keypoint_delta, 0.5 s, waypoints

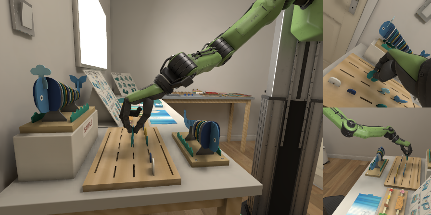R -74 150 473, -18 98 -2, -97 -18 -16, 0, tips 15 41 124, 21 56 125, 4 55 124, -10 40 66. Base. Camera 250, 1 18 98, 100 -3 0

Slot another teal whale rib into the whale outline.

R499446500502501500502501500t501510496i500494498m501494498r500500500 B500500500
